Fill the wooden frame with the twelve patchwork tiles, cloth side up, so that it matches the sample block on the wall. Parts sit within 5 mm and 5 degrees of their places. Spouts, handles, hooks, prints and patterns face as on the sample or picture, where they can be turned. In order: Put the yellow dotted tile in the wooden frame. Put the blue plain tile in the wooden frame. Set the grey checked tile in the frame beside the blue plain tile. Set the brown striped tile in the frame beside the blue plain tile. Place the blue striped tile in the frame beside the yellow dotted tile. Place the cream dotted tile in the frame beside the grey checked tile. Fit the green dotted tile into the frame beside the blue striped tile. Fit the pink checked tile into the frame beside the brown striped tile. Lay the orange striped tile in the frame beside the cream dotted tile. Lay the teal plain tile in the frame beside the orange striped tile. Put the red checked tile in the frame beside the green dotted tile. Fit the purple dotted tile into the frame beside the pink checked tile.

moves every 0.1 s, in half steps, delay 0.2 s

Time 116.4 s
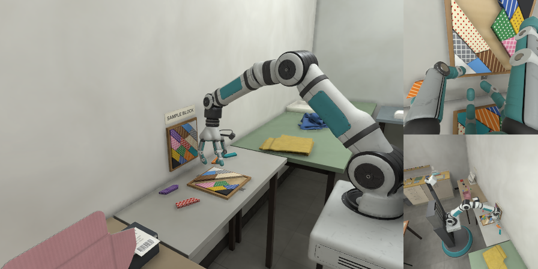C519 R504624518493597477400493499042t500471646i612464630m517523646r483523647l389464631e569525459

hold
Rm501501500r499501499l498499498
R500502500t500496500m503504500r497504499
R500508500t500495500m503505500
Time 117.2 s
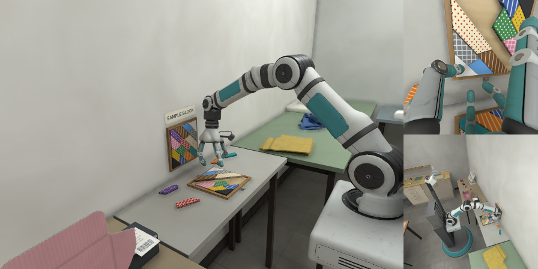C519 R504627518493597477400493499052t500466646i612464630m520527646r480527646l387463629e568527460

R505506497
R509502494
R514498490
R516498489l499500499
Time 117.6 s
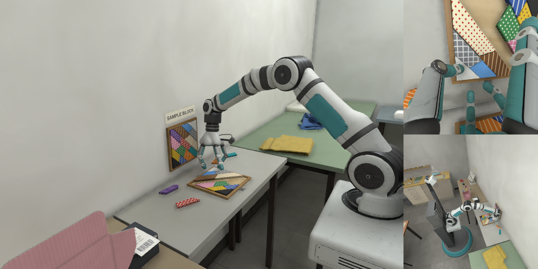C519 R505630518493597477400493499053t500466646i612464630m520528646r480528646l387463629e568527460

R516498489l501500501
R512498492
R507490495
R505478497502502498500
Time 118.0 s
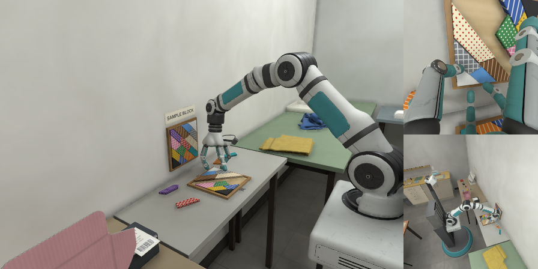C519 R508630516493597477400493499053t500466646i612464630m520528646r480528646l387463629e570524459

R503468505513504496500
R503462515524508492500
R511472541526520490500
R520488573526534490500
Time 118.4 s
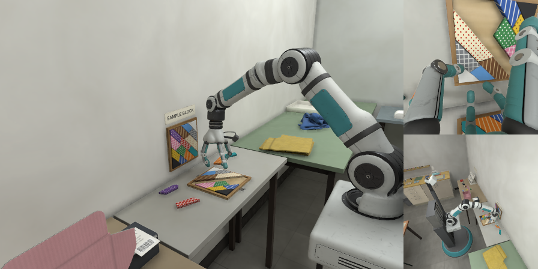C519 R509624517496599486400496502053t500466646i612464630m520528646r480528646l387463629e572520455

R525508590518542491500
R526522594507542495500
R521526579502536498500
R516520556502526500500
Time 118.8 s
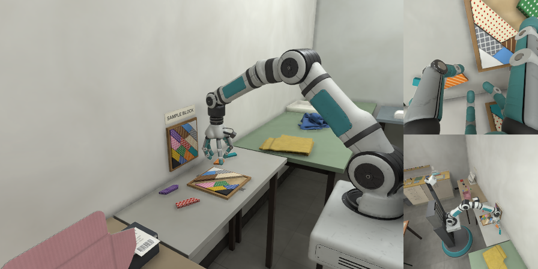C519 R514625536500600499405501530053t500466646i612464630m520528646r480528646l387463629e571525461

R509510528502514500500
R505502509
hold
hold
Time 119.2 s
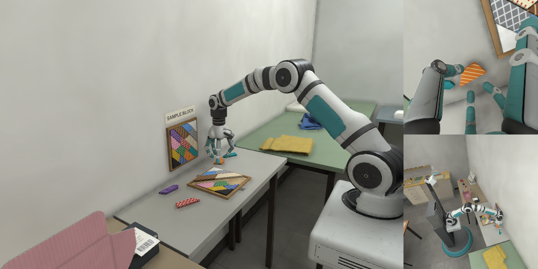C519 R516628544501600500409501542053t500466646i612464630m520528646r480528646l387463629e571530466

hold
hold
R500498498
R498498498
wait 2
R500504500500502502500
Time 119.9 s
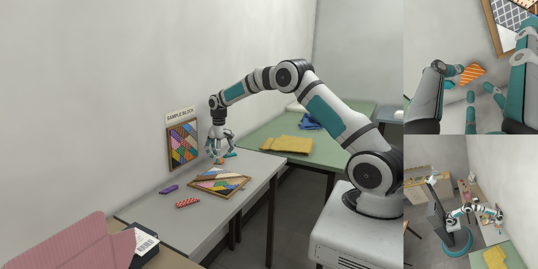C519 R515628543501600500409500542053t500466646i612464630m520528646r480528646l387463629e570530465

R500512500500504502500
R502520500500506500500
R502524500
R500522498
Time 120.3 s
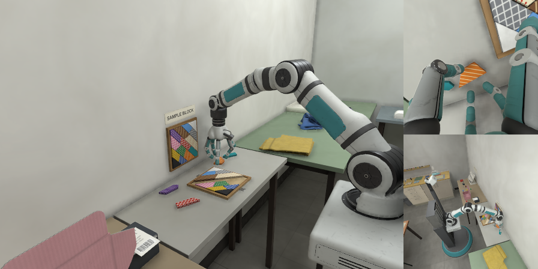C519 R515630544500600500410500544053t500466646i612464630m520528646r480528646l387463629e570531466

R500514498
R502506498
hold
hold
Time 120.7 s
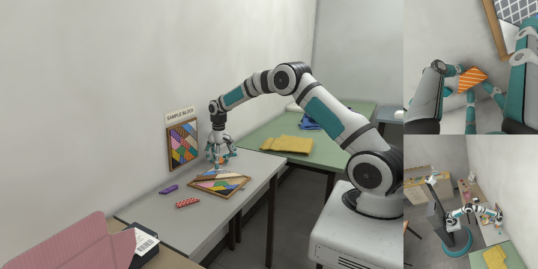C519 R515634544500600500411500545053t500466646i612464630m520528646r480528646l387463629e570532467

hold
Rt500503500m498498500r502498500
Rt500504500m498496500r503497500
Rt500504500m498496500r503497500
Rt500504500m498496500r502496500
Rt500504500m497497500r502496500
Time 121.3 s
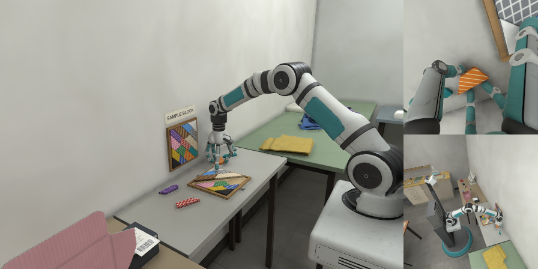C519 R515634544500600500411500545047t500469646i612464630m519526646r481526646l387463629e570532467

Rt500504500m497497500r502496500
Rt500502500m497496500r503496500
Rm499499499r501499499
Rt500503499i499500501m499498499r501499499l502501502
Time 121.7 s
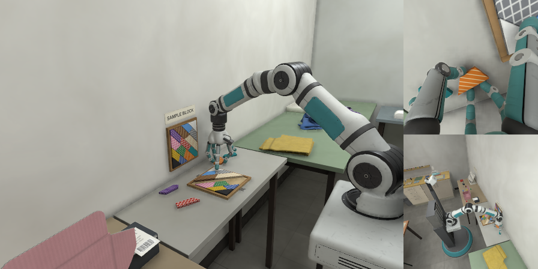C519 R515634544500600500411500545040t500472647i612464630m516522647r484522647l387463629e570532467

Ri498501502l503501503
R500492500i497501503l504501503
R500480500l503501503
R503466496504502503500
R503456492509504508500i498500501l503501503
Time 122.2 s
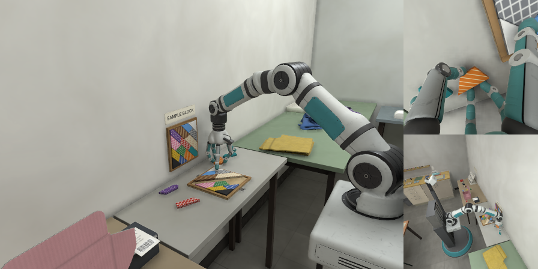C519 R515633544500600500411500545040t500472647i610465632m516523647r484523646l391464633e570532467

R505456485516508513500l501501501
R510466469523514520500
R512474455528520525500i497501502
R516478442529526532500
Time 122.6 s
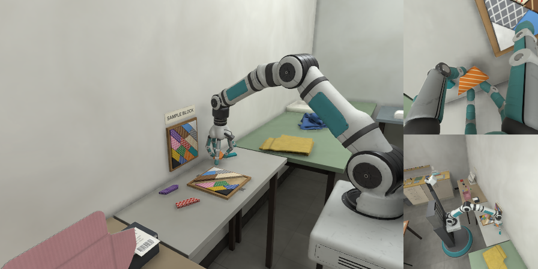C519 R516625541493599509413489549040t500472647i607465634m516523647r484523646l393465634e576519458

R518482434528530535500l501500500
R521486427522532536500
R523490417512534537500r500498499l502500501
R524498411499536530500l502501502
